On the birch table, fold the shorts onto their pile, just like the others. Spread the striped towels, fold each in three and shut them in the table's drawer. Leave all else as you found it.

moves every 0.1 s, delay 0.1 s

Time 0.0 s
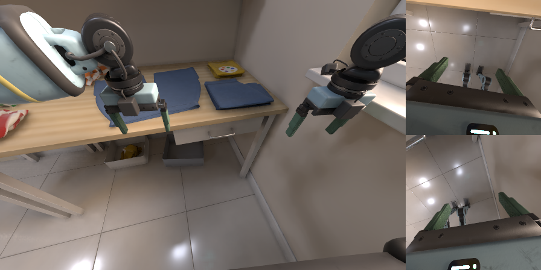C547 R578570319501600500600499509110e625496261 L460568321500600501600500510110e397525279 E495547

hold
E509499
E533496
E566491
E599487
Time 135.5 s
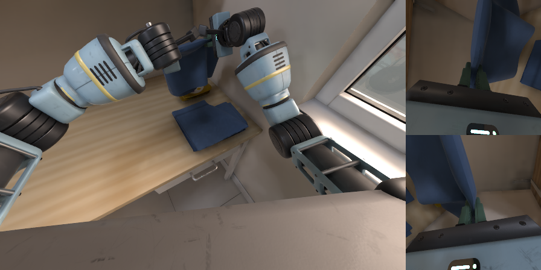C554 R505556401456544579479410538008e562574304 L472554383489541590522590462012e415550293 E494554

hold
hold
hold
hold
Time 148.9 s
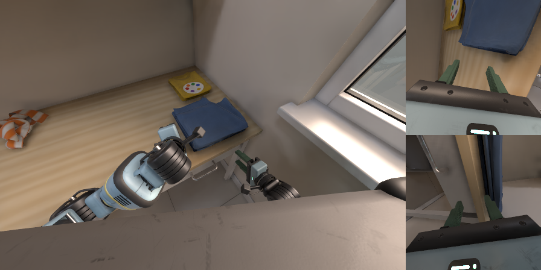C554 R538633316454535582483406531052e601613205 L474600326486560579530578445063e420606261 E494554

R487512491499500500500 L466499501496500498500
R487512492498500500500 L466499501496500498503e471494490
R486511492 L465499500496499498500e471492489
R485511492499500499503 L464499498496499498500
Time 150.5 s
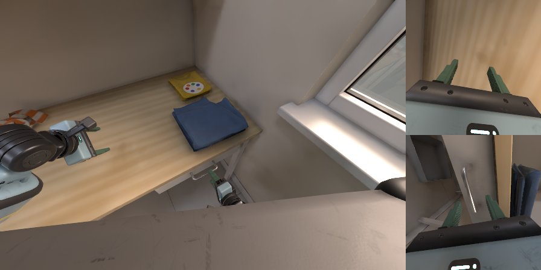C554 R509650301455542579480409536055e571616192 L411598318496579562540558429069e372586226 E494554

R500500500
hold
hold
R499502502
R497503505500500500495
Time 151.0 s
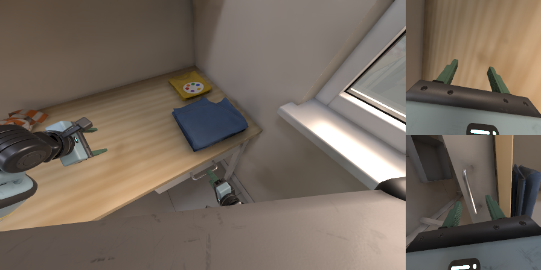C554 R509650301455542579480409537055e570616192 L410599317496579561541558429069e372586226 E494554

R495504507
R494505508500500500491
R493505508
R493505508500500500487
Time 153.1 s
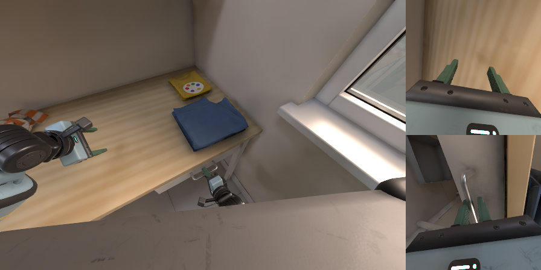C554 R503656309456542579479409537014e566619200 L410598317496579561541558429069e372586226 E494554

hold
R500497501501500500486
hold
hold
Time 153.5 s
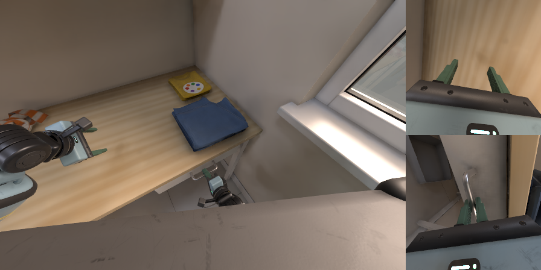C554 R503656309456543579479409537012e566619200 L410598317496579561541558429069e372586226 E494554

R500497501500501501500
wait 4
R501497498
R503497495
R506497490
R508498485
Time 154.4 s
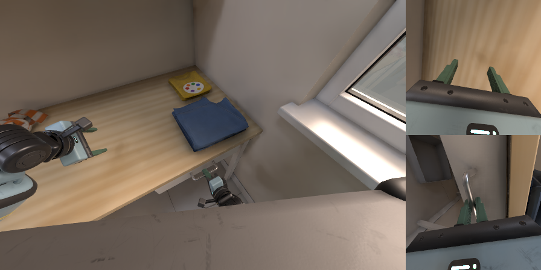C554 R504656308456543579479409537012e566619199 L410599317496579561541557429069e372586225 E494554

R510498482
R511499481
R511499481 L500499499
R511499481
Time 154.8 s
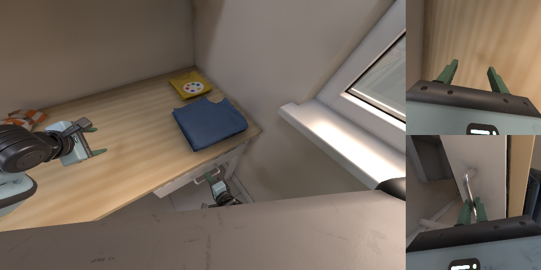C554 R506656303456542579479409536012e569618196 L410599317496579561541557429069e372586226 E494554

R510500481
R510500482
R509500483
R508501486
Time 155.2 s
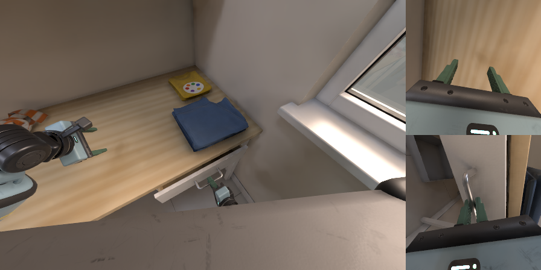C554 R509656298456542579479409536012e571616191 L410598317496579561541557429069e372586226 E494554

R506501489
hold
hold
hold
B497499500
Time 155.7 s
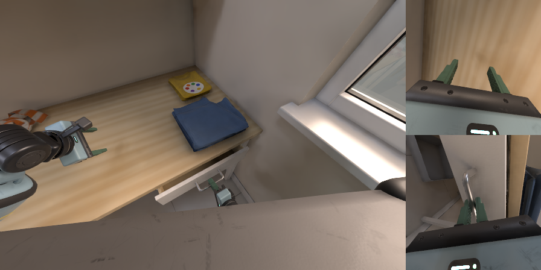C554 R510656297456542579479409536012e572615189 L410598317496579561541557429069e372586226 E494554

B487494500
B473488500
B461483500
B452480500
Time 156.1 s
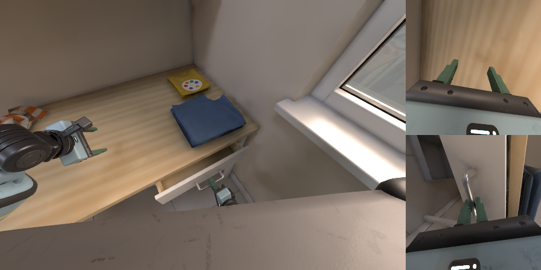C555 R510656297456542579479409536012e571615191 L410599317496579561541557429069e371586227 E494554

B448478500
B448477500
B452479500
B460483500
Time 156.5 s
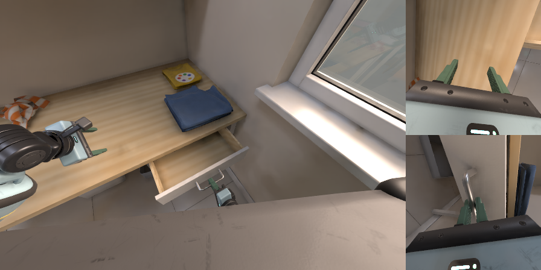C554 R510656297456541579479409536012e571615192 L410598317496579561541558429069e370586228 E494554

B472488500
B485493500
hold
hold
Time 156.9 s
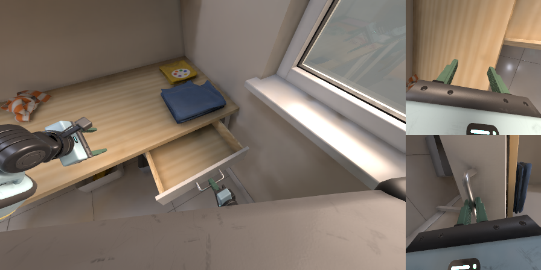C554 R510656297456541580479409536012e572615190 L410598317495579562541558429069e371586226 E494554

hold
hold
hold
hold
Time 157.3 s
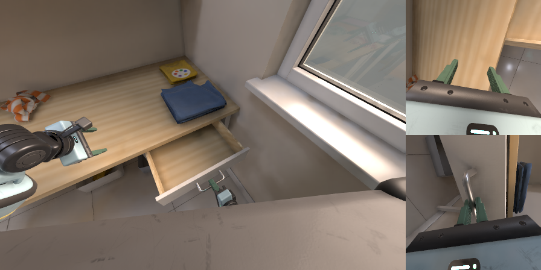C554 R511656296456541580479409536012e573614189 L410598317496579561541558429069e372586226 E494554

hold
R503500495500500500500
R506500489
R508500484
R510500482
R508500485
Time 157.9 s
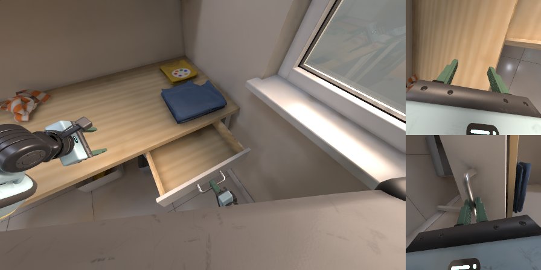C554 R512656294456541580479409535012e574613186 L410598317496579561541557429069e372586225 E494554

hold
hold
hold
hold
Re508498498
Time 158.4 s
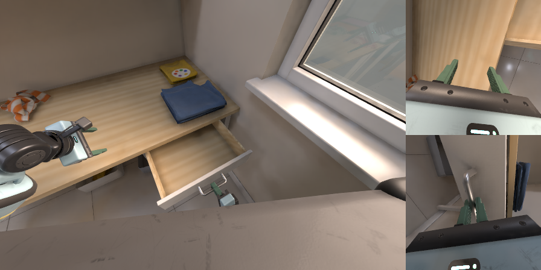C554 R513656293456541580479409535012e575612185 L410598317496579561541557429069e372586226 E494554

Re513499501
Re514499502
Re514498502
Re515498503
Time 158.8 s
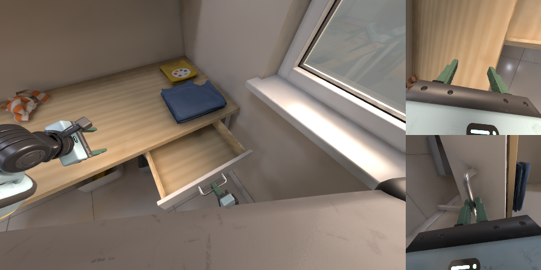C554 R513655293456541580479409535012e578613187 L410598317496579561541557429069e372586226 E494554

R506500489
R509500484
R511500480
R511500480e510489485
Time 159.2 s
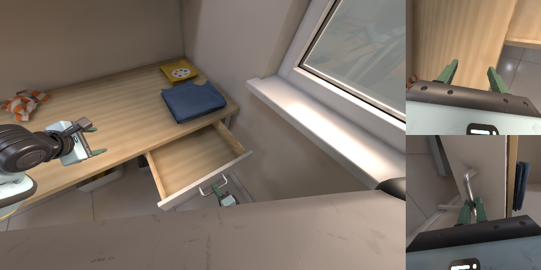C554 R514656291456541580479409535012e581612187 L410599317496579561541557429069e372586225 E494554

R508500484e509492490
hold
hold
hold
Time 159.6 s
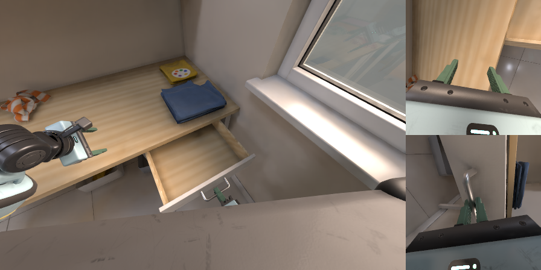C554 R516656287456541580479409535012e583610184 L410598317496579561541557429069e372586226 E494554

hold
Re508497499
Re511498501
R505501489
R508501484
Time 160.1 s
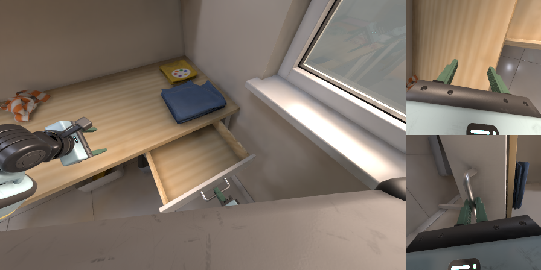C554 R516656287456541580479409535012e585610185 L410598317496579561541557429069e372586226 E494554

R510501481
R511501480e509487486
R509501483e509489489
R506501488e506493493
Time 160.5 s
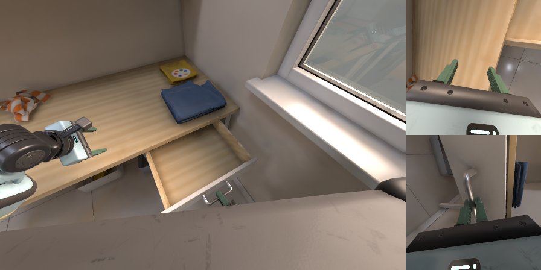C554 R519656283456541580479409535012e587607181 L410598317496579561541558429069e372586226 E494554

Re504496495
hold
hold
Re506496497
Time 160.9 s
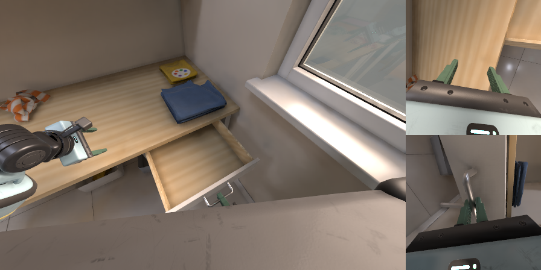C554 R519655282456541580479409535012e587607181 L410598317496579561541557429069e372586226 E494554

Re510497500
Re513497503
Re515497505
R504501491e515496503
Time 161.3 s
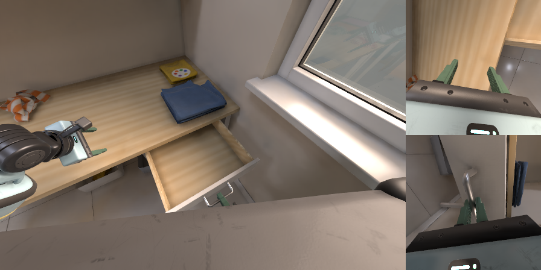C554 R519655282456541580479409535012e589607182 L410598317496579561541558429069e372586226 E494554

R507501486e509492493
R510501481e504488484
R511501479e502486481
R510501481e502487483
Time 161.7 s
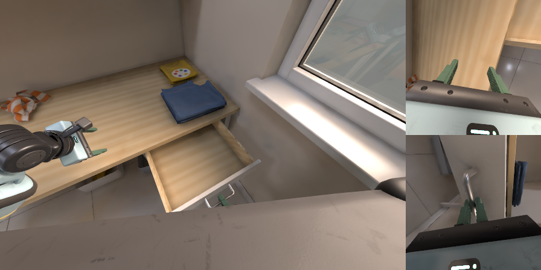C554 R520655279456541580479409535012e592606182 L410599317496579561541557429069e372586225 E494554

R507501486e502490489
Re503494494
hold
hold
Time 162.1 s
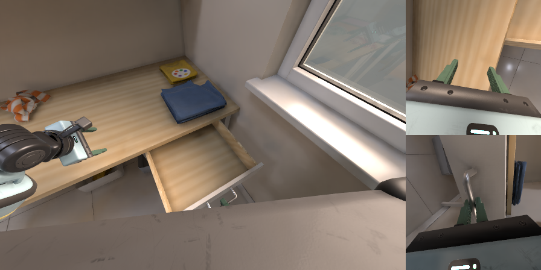C554 R522655276455541580479409535012e591603178 L410598317496579561541558429069e372586226 E494554

R503501494499500500506
R502501495499500500510
R501501497499500500509
R500501501499500500513
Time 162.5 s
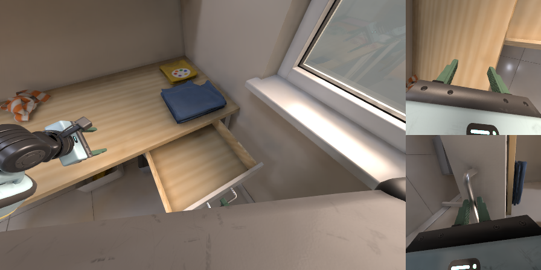C554 R522655276455541580479409535022e592603178 L410598317496579561541558429069e371586226 E494554

R499501502
hold
R500500501
R500500500500500500509
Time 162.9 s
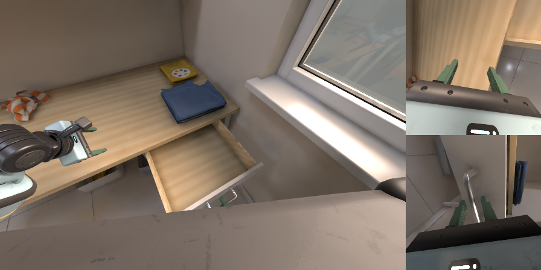C554 R522655276455542579479409536035e593603180 L410598317496579561541558429069e371586226 E494554

R500499499
R501499498500500500506
R503497495
R505495492500500500507
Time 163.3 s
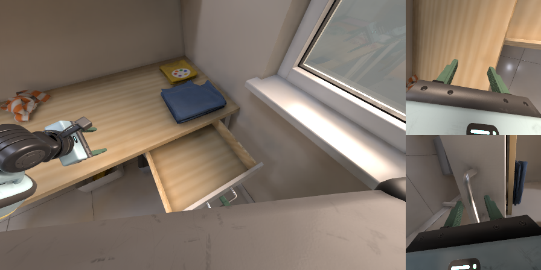C554 R522655276455542579479409536050e593603179 L410598317496579561541558429069e372586226 E494554

R507494488
R508493486500501499503
R508493486
R506495489501500500500
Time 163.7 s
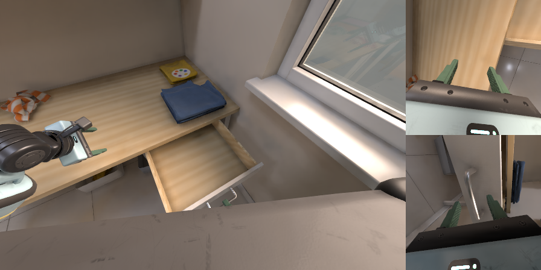C554 R525652271456542579479409536060e593598173 L410598317496579561541558429069e371586226 E494554

R504498495
hold
R500500500
hold
